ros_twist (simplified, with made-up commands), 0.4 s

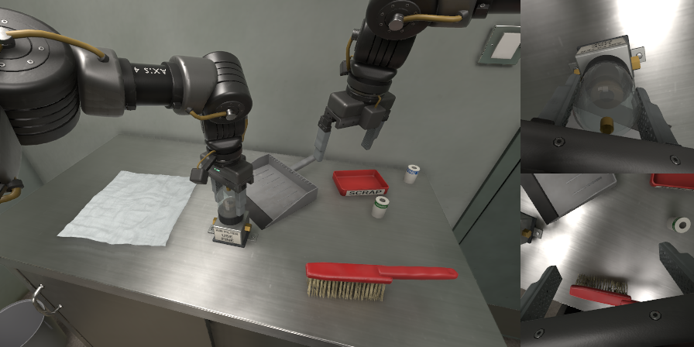R 574 -218 240, 15 5 -99, 30 -95 0, 110. L 573 26 109, 0 0 -100, 70 71 0, 59. Camera 137 -8 510, 80 -7 -59, -9 -100 0

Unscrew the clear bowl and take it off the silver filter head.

right_twist: {linear: {x: 0.000, y: 0.000, z: 0.000}, angular: {x: 0.00, y: 0.00, z: 0.00}}
right_gripper: {position: 0.110}
left_twist: {linear: {x: -0.001, y: 0.001, z: 0.003}, angular: {x: 0.00, y: 0.00, z: 2.05}}
left_gripper: {position: 0.053}
